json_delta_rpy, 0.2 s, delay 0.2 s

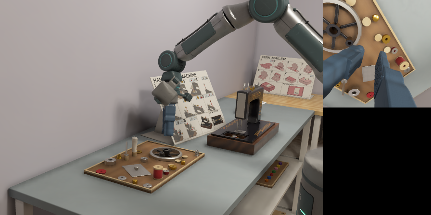R 605 -153 124, -3 27 -96, -25 93 27, 23. Base. Camera 498 1157 521, 10 -97 -23, -99 -11 5

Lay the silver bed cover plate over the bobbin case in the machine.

{"arm": {"position": {"x": 27.6, "y": 29.7, "z": -18.5}, "rotation": {"roll": -0.2, "pitch": -0.3, "yaw": 9.6}}}
